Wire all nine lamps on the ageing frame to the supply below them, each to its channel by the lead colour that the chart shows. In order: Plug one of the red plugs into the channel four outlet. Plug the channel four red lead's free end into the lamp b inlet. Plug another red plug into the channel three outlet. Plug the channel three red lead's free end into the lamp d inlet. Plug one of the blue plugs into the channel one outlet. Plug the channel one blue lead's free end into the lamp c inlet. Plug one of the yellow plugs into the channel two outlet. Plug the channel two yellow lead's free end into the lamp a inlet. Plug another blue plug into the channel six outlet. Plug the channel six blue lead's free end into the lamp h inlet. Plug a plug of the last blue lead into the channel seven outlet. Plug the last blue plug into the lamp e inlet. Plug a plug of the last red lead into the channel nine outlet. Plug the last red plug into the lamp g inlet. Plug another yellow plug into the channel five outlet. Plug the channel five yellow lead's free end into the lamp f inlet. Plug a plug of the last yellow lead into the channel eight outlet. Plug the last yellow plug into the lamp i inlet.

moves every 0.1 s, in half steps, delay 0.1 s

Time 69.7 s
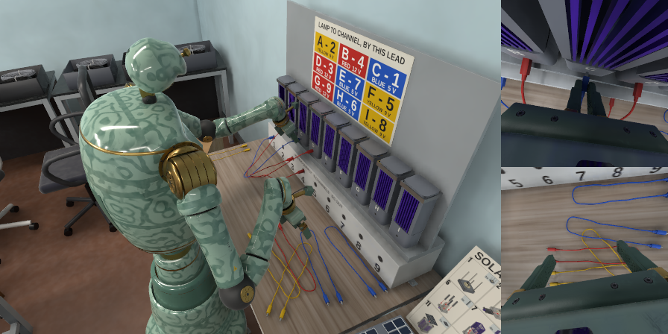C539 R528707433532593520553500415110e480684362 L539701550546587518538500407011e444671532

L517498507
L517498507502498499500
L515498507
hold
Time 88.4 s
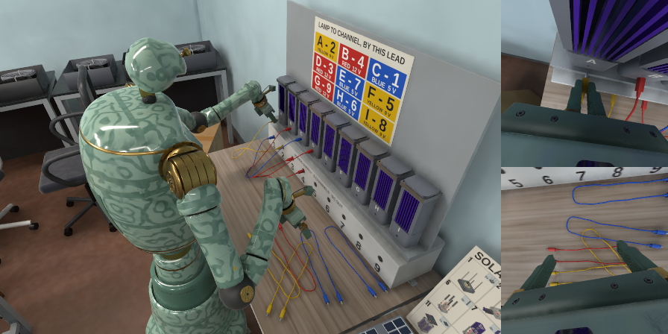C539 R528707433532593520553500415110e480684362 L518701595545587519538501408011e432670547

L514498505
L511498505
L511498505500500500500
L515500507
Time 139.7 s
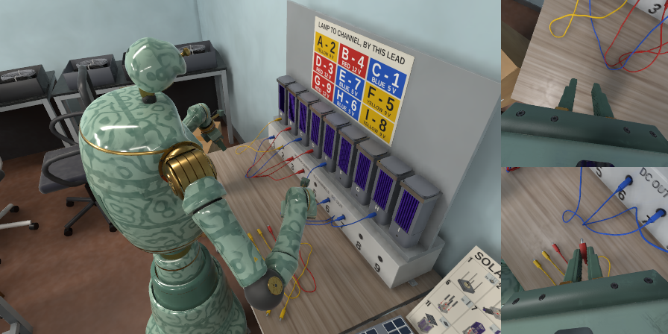C539 R532710444508587549599500484011e498666351 L456706551532593520553500415028e384696513

R592496392500566500500e478456452
R588504390500564500500e477466462
R590516396499564498500e479490481
R596530404497564500500e487516502
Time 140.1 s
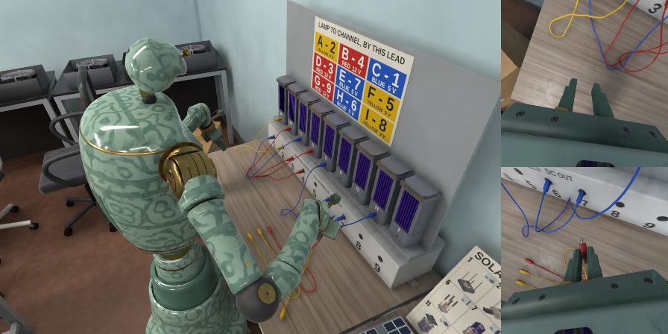C539 R553708419532586539576501435011e493656339 L456706551532593520553500415028e385696513

R600542420497560500500
R601550439499554498500
R589552466499538498500
R569548490499522498500
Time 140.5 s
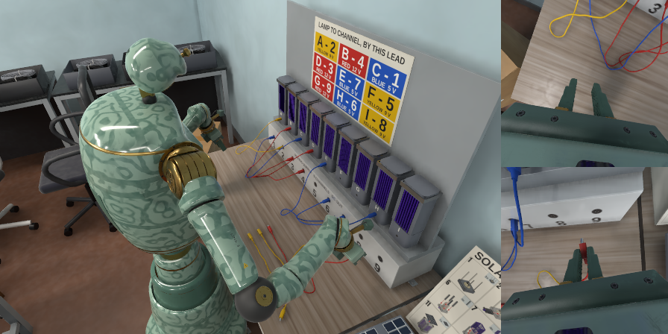C539 R572716405544587524547501412011e494662344 L456706551532593520553500415028e385696513

R542536504499510498500
R520526508
R506514505
hold
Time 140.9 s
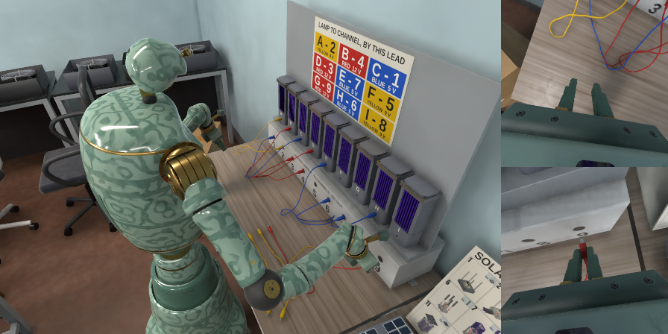C539 R583724404546587519537500407011e497669353 L456706551532593520553500415028e385696513

hold
R507498503497500507500
R514496505495500511500
R515496507496500508500
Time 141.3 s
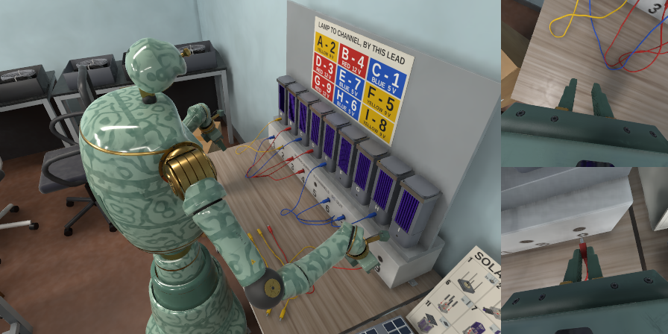C539 R584724405544588518537500407011e500669356 L456706551532593520553500415028e385696513

R512498506498500504500
R511498505
R512498506
R514500505
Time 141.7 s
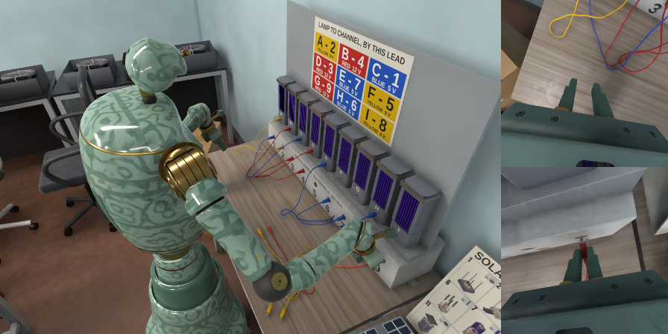C539 R586724406541590517538500407011e503669359 L456706551532593520553500415028e385696513

R516500505
R519500506
R519502506
R516502505
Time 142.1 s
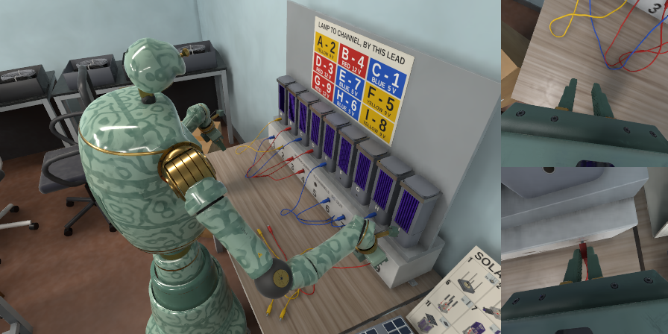C539 R588724406540590516538500407011e504669360 L455706551532593520553500415028e385696513

hold
hold
hold
R506502501
R499502498
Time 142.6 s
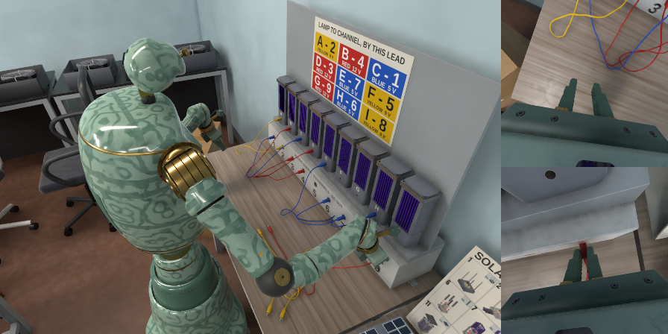C539 R588724407540590516538500407011e504669361 L455706551532593520553500415028e385696513

R497500500
hold
hold
hold
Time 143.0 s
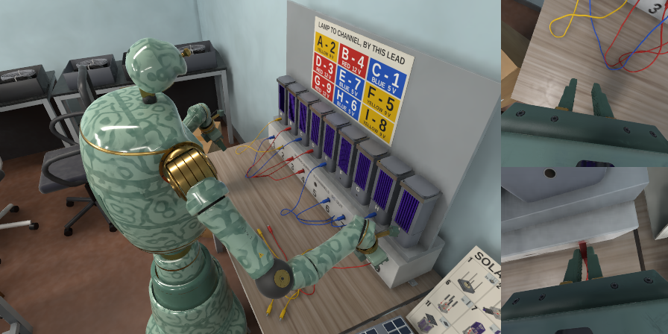C539 R588724407541590517537500407011e504669360 L456706551532593520553500415028e385696513

hold
R497500500500500500517
hold
hold
hold
